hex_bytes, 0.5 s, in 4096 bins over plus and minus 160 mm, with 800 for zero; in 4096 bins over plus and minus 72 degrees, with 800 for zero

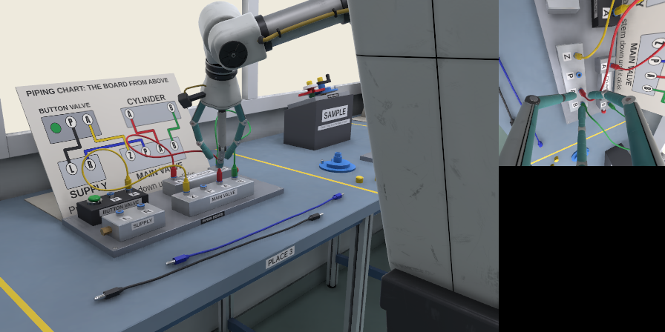R -63 270 952, -6 92 39, -13 -39 91, 27, tips 0 -19 200, 18 11 200, -17 10 200. Base. Camera 1187, 0 29 96, 100 -1 0

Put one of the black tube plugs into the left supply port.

89E7996AF82C91851BDAC8008008007F47F4800800800800800800800
